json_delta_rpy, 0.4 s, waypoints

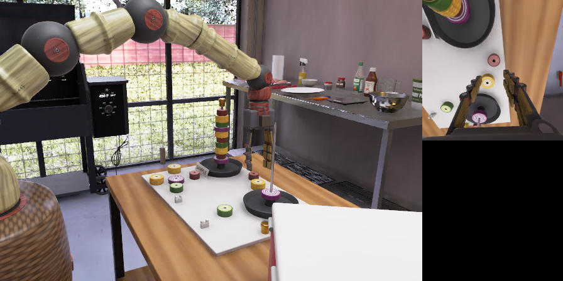R 809 28 83, -3 -11 -99, 99 -13 -1, 56. Camera 117 -834 487, 49 82 -29, 86 -51 1

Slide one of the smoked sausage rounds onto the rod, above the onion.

{"arm": {"position": {"x": 9.4, "y": 35.5, "z": -22.8}, "rotation": {"roll": 6.2, "pitch": -1.1, "yaw": -5.4}}}
